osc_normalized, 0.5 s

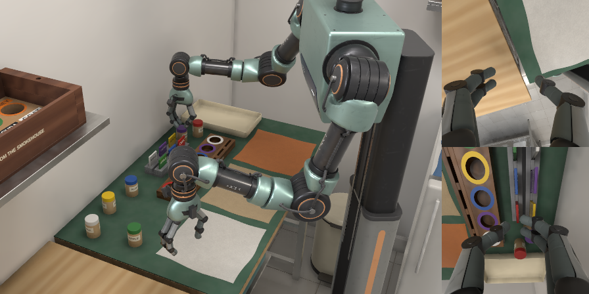R 475 -452 133, 0 0 -100, 89 -45 0, 16, tips 0 -17 145, 12 16 146, -12 16 146. L 449 224 179, 0 0 -100, -80 -61 0, 66, tips 0 42 146, 12 -41 146, -12 -41 146. Base. Camera 410 1232 1106, -4 -84 -54, -100 4 2

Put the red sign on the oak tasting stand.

[0.010, -0.005, -0.063, 0.000, 0.000, 0.000, 0.74, 0.000, 0.000, 0.000, 0.000, 0.000, 0.000, 0.000, 0.000, 0.000, 0.000, 0.000, 0.000, 0.000, 0.000, 0.000, -0.05, 0.000, 0.000, 0.000, 0.000, 0.000, 0.000, 0.000, 0.000, 0.000, 0.000, 0.000, 0.000]
